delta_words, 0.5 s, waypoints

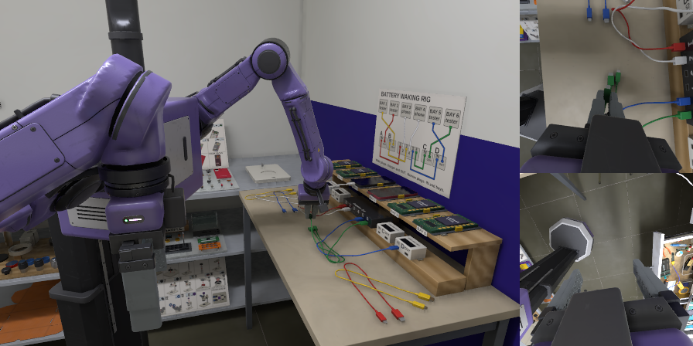R -129 241 332, 0 100 0, 21 0 -98, 94. L 165 469 1033, 0 89 45, 100 0 -1, 12. Base. Camera 556, 0 30 95, 100 1 0

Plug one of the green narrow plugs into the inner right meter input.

R right 1 L right 67 up 18 near 49 cw 42 close 12
